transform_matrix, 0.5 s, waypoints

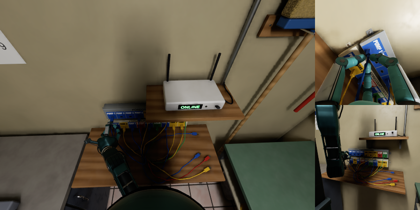R 543 243 1055, 99 8 -9, 11 -86 50, 15, tips 0 -15 152, 13 8 153, -15 9 152. Base. Camera 110 -2 1678, 68 -2 -73, -3 -100 0
matrix: 0.036 0.110 0.993 0.543 0.504 -0.860 0.077 0.243 0.863 0.497 -0.086 1.055; gripper: 0.015; thumb: 0.000 -0.015 0.152; index: 0.013 0.008 0.153; middle: -0.015 0.009 0.152
base: 0.000 0.000 0.000

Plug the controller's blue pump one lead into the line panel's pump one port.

matrix: 0.037 0.111 0.993 0.544 0.503 -0.861 0.077 0.243 0.863 0.497 -0.087 1.055; gripper: 0.000; thumb: 0.000 -0.005 0.153; index: 0.005 0.003 0.153; middle: -0.008 0.004 0.152
